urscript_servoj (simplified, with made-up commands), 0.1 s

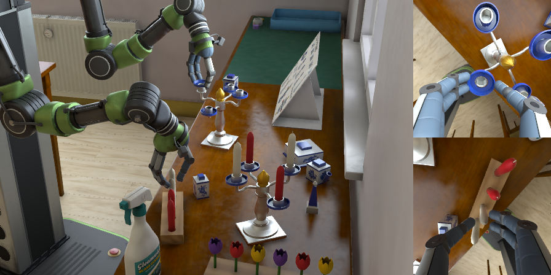R joints -5 12 98 30 -84 133, 566 -120 840, -1 0 -100, -55 -83 1, 24, tips 0 -21 146, 12 20 147, -12 20 147. L joints 19 -1 132 29 -101 143, 439 291 933, -1 1 -100, 86 -52 -2, 42, tips 0 30 145, 12 -29 146, -12 -30 147. Torso joints 597. Base. Camera 1174 -1132 1578, -40 79 -47, 89 45 0
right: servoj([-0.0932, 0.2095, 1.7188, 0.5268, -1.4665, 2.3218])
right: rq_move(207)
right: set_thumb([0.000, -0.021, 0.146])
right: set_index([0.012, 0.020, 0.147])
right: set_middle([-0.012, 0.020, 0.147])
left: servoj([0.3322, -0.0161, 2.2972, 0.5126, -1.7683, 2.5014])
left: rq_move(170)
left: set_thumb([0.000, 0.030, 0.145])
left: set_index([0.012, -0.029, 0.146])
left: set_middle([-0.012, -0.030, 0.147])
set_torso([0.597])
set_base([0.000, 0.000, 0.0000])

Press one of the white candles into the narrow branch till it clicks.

right: servoj([-0.0926, 0.1881, 1.6427, 0.5344, -1.3800, 2.2701])
right: rq_move(225)
right: set_thumb([0.000, -0.016, 0.146])
right: set_index([0.012, 0.015, 0.147])
right: set_middle([-0.012, 0.015, 0.147])
left: servoj([0.3333, -0.0393, 2.2748, 0.5094, -1.7284, 2.4780])
left: rq_move(200)
left: set_thumb([0.000, 0.022, 0.143])
left: set_index([0.012, -0.023, 0.145])
left: set_middle([-0.012, -0.022, 0.145])
set_base([0.000, 0.000, -0.0002])
